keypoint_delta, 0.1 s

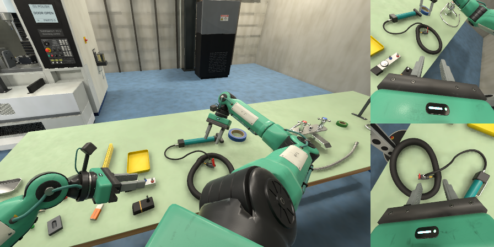R 133 509 638, -36 82 -45, -79 -2 61, 52. L -145 410 315, 73 49 48, 65 -27 -71, 40. Camera 640, 0 54 84, 100 0 0

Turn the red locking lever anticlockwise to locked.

R504481499501499498501499498 L500500500
